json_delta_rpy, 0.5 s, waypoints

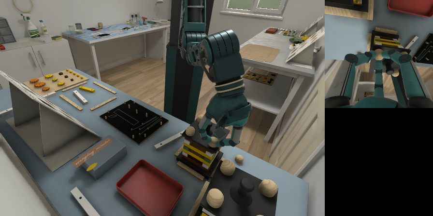R 538 155 161, -11 -5 -99, -69 -72 11, 17, tips 0 -17 153, 15 8 153, -15 9 153. Base. Camera 899 75 501, -80 -16 -58, -23 97 3

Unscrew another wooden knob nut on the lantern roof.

{"arm": {"position": {"x": -0.2, "y": -1.1, "z": -4.4}, "rotation": {"roll": 6.9, "pitch": -1.0, "yaw": 59.9}, "grip": 0.01, "thumb": {"thumb_x": 0.0, "thumb_y": 3.3, "thumb_z": -1.0}, "index": {"index_x": -4.2, "index_y": -2.1, "index_z": -1.3}, "middle": {"middle_x": 8.0, "middle_y": -4.0, "middle_z": -1.7}}, "base": {"forward": 0.1, "left": 0.0, "turn_left": 0.0}}
